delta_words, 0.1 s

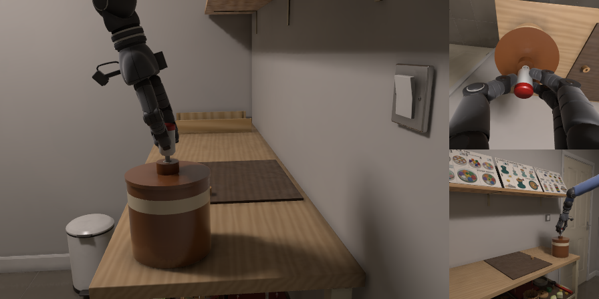R -119 161 750, 29 96 -2, -9 5 99, 21, tips 0 -24 176, 15 19 177, -15 21 178. Base. Camera 400, 0 24 97, 100 2 0

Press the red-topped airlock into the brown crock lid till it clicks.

R down 6 tipaway 0 close 16t500521491i500484494m500483494 B500500500
